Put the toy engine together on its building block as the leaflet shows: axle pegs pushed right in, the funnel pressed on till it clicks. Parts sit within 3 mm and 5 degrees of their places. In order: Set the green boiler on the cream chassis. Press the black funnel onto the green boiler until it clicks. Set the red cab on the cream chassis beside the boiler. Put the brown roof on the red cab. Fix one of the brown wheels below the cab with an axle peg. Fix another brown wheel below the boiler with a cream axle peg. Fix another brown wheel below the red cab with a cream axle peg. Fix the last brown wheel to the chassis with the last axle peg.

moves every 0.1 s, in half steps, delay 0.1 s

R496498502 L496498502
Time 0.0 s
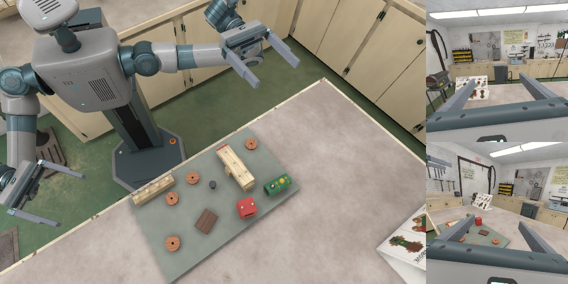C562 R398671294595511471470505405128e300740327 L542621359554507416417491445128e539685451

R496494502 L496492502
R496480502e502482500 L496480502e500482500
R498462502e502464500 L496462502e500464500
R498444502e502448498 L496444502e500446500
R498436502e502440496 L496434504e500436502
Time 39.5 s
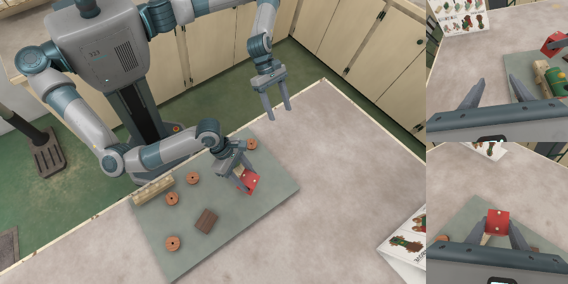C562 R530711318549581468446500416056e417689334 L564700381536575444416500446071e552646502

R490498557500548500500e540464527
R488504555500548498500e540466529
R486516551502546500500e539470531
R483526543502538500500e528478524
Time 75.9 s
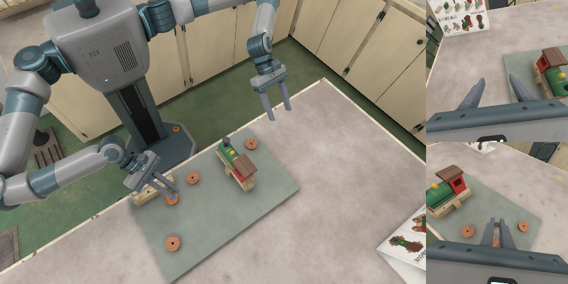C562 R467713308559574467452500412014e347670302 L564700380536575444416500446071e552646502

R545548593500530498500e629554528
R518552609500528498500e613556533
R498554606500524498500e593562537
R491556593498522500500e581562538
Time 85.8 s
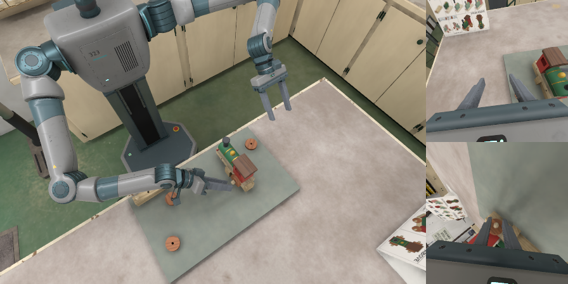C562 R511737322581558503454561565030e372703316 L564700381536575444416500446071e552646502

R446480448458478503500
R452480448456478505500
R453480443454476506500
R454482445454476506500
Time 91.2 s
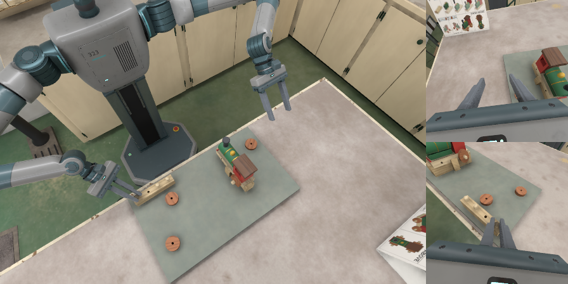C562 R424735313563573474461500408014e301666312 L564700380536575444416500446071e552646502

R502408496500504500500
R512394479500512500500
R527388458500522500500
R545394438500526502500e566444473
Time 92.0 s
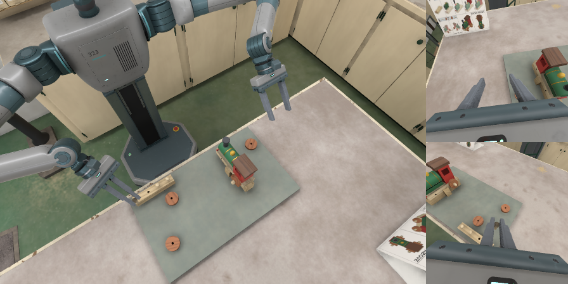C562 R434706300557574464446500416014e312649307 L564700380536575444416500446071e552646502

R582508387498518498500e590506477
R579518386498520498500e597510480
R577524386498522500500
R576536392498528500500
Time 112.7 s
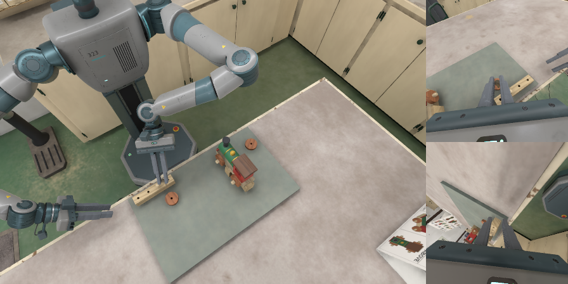C562 R399737301575564516450541576030e276674331 L451716318509572431401500488014e524649395

L512498397498464500500
L515530441496460500500
L517558493496458500500
L517572541496460498500
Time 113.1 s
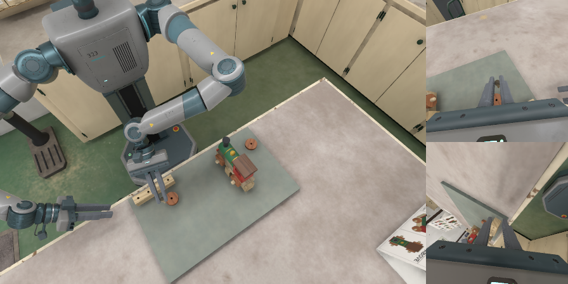C562 R399737301575564516450540576030e276674331 L453716303523572434406500467014e513649386

L513572563496464498500
L510564557498472498500
L505554540500480500500
L504534520
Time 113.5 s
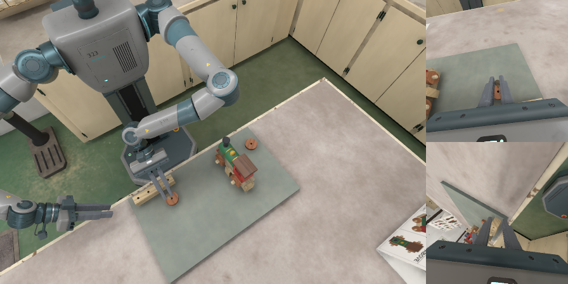C562 R399737301575564516449541576030e276674331 L455728311535570438414499450014e508659383

hold
L500504504
L500500504
hold
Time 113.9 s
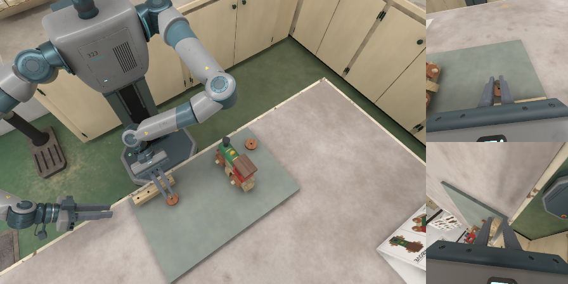C562 R399737301575564516450540576030e276674331 L455731312537571440415500447014e507662382

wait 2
L500506502
L500514504
L500520504
L500518504
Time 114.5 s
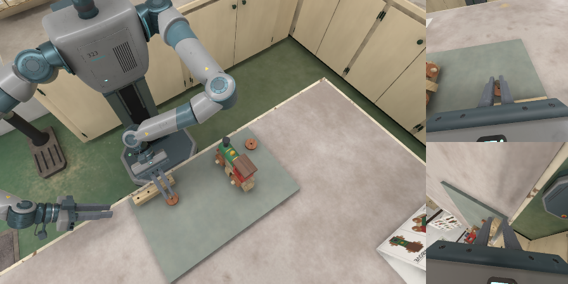C562 R399737301575564516450541576030e276674331 L455733312537571440415500447014e507663382

L500512502
hold
L500500502498500502500
L500498504
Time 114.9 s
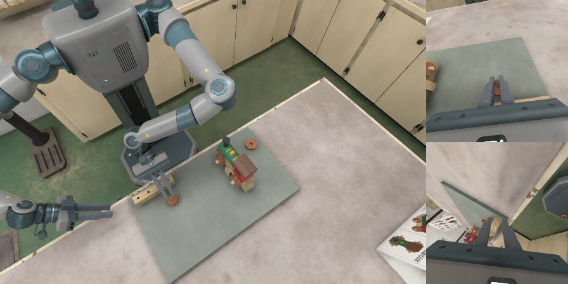C562 R399737301575564516450541576030e276674331 L455735312537571440415500447014e507665382

hold
hold
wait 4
L500504502
L498510500
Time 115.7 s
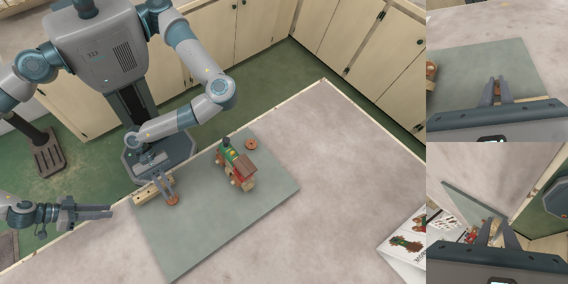C562 R399737301575564516450541576030e276674331 L455735312537571440415499447014e507665382

L485510487
L468504472
L451500458e443502466
L440498449e431500461
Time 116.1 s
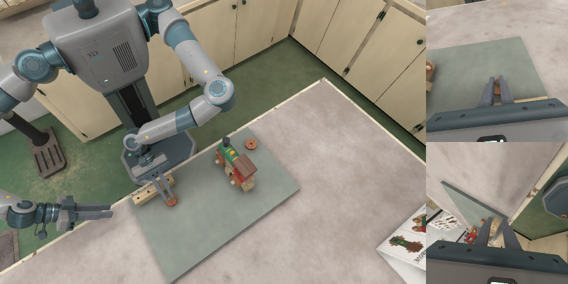C562 R399737301575564516449540576030e276674331 L453737310537571440415499447014e505666381

L436498445
L436498445
L442498452
L453496460
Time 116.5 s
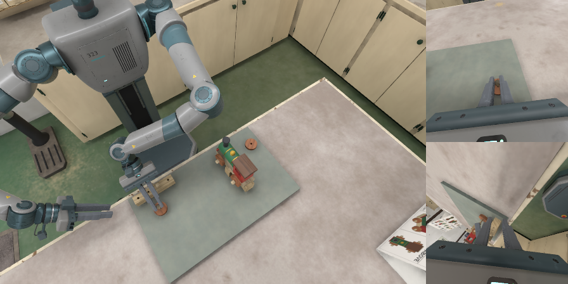C562 R398737301575564516450541576030e276674331 L443737301537571440415499447014e493666375

L470500474
L487502487500502502500
L502504494507502513500
L512502495514500529500
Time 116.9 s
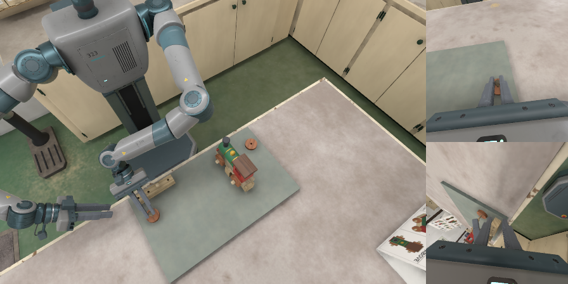C562 R398737301575564516450540576030e276674331 L437737296537571440415499447014e486667372

L518502495519500541500
L519500492522500544500
L521498492522500546500
L521498492524500546500
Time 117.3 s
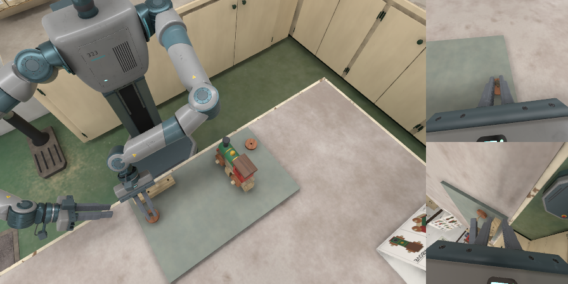C562 R399737301575564516450541576030e276674331 L439737294523582447416489446014e494667376

L521500492524500546500
L521502492522500546500
L521502492522500544500
L524504494522500544500
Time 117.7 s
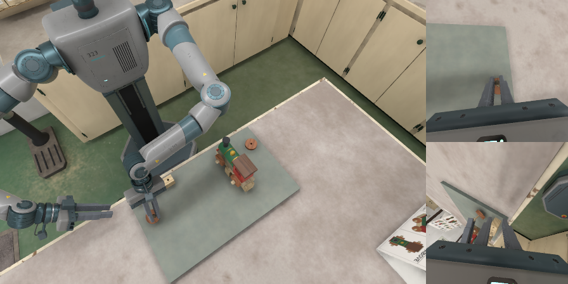C562 R399737301575564516450541576030e276674331 L442737293500591459421475444014e502670380

L522506494524500544500
L522508494524498544500
L520510494522500546500
L520512494522500546500
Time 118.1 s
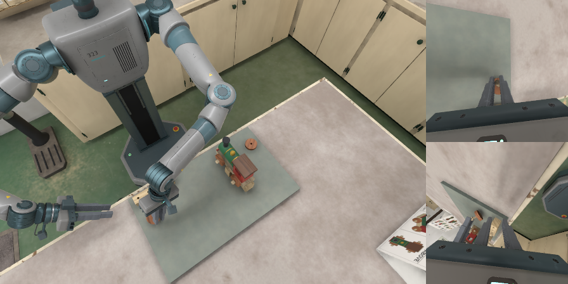C562 R399737301575564516450541576030e276674331 L445738291477593472429464440014e505675383

L518512495522500544500
L516514495524500544500
L514514495524500544500
L514508497521498542500
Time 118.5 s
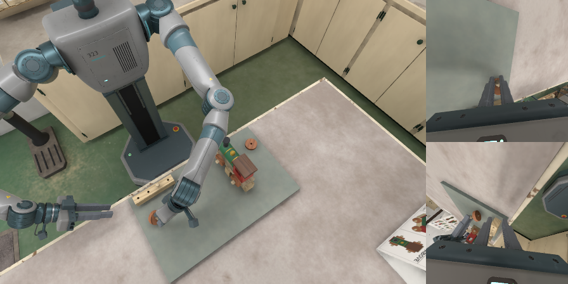C562 R399737301575564516450540576030e276674331 L448740289453587485439456434014e502681383

L510482501514498531500
L506456504507496517500
L502452506
hold
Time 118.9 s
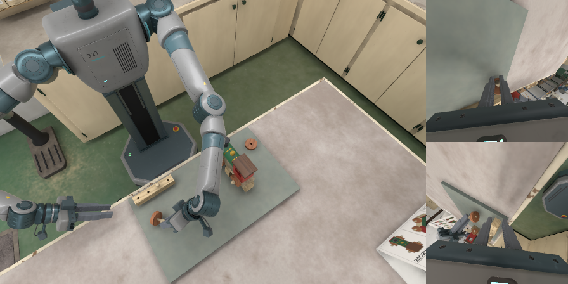C562 R399737301575564516450540576030e276674331 L450739288437577492449452429014e495682379

hold
hold
hold
hold
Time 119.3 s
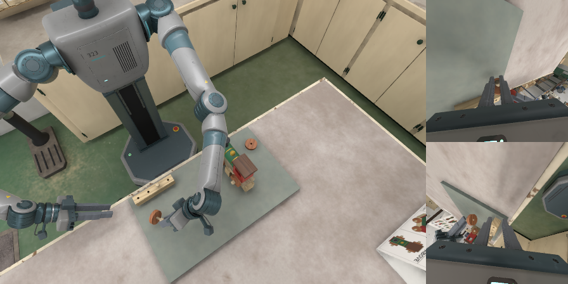C562 R399737301575564516450541576030e276674332 L450735289436577492450451428014e496681380

hold
L498496506
hold
hold
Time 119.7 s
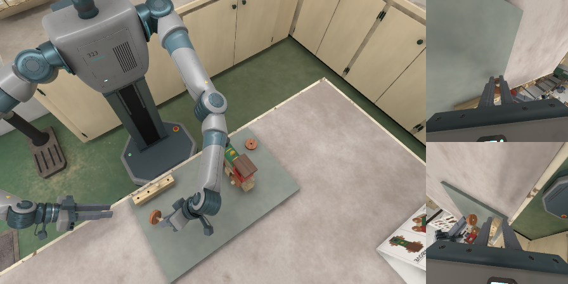C562 R399737301575564516450541576030e276674332 L450735289436577492450451428014e497681380

hold
L509452507500494504500
L517406513503488508500e543466517
L530368520503482512500e566456529
L536360529503482514500e571452533
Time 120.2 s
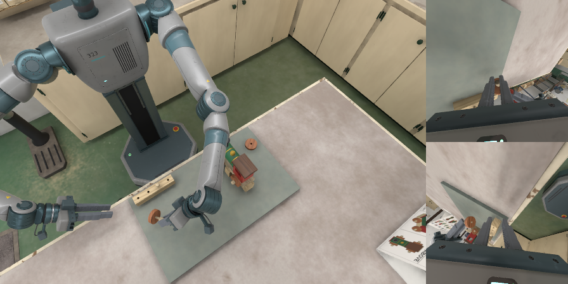C562 R398737301575564516450540576030e276674332 L451730289436576491453451427014e500679381

L543360533503482514500
L547362536503482514500
L553364538503482514500
L557366542501480514500
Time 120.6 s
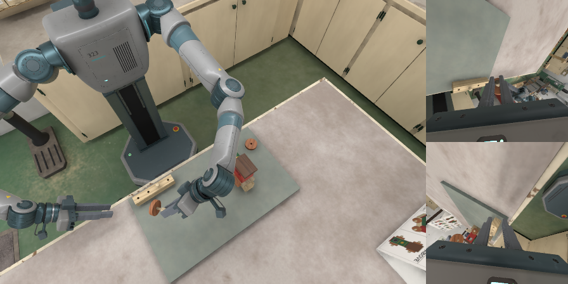C562 R399737301575564516450541576030e275674332 L457707293432572485465450421014e513672388

L564370545501480514500e564456551
L568376549501480514500
L574380550501482514500
L580386554501482514500
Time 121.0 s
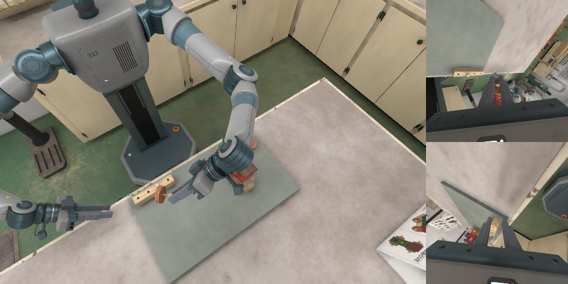C562 R399737301575564516450541576030e275674332 L468686299429567477478448418014e525665397

L587392557499482514500
L593402563499480512500e558470572
L600414568499480510500
L608426572498480506500
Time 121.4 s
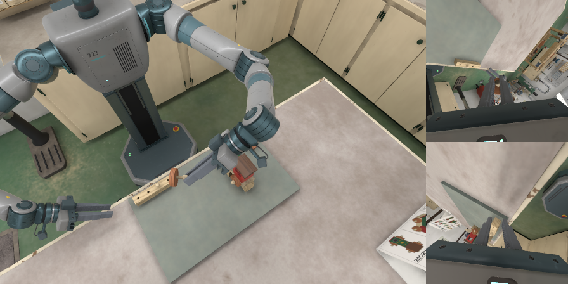C562 R399737301575564516450540576030e275674332 L481668308427561469491447416014e535660407

L612444576498480504500
L618464577498480502500e549490588
L620488579498480500500e545504595
L620508579498480500500e542514597
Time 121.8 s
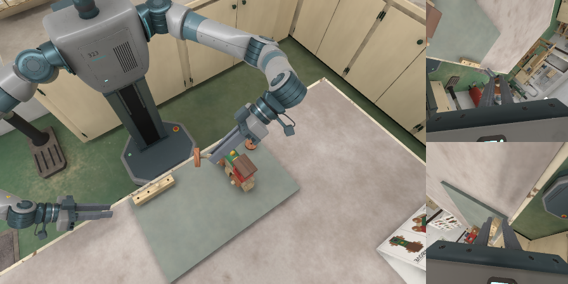C562 R399737301575564516450541576030e275674332 L500658319430559460503446416014e544657422

L618532577498480500500e538522601
L614554575498480500500
L608572570498480500500
L599584565498480500500
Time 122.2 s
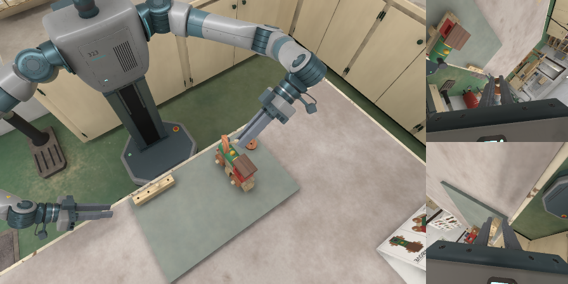C562 R399737301575564516450540576030e276674332 L520662331435558451513445418014e551660440

L591598559500480498500
L582606554498480498500
L574616548500480498500e504548578
L568622543498480500500e500548576
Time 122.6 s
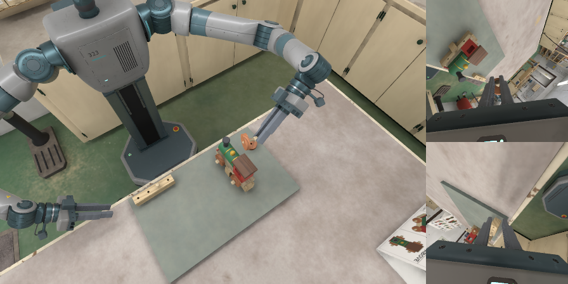C562 R399737301575564516449541576030e275674332 L536677341442558443522444420014e554669456

L561626537498480500500e495548571
L555632534498480498500e493550563
L546636528498480498500e490550555
L540638523498480498500
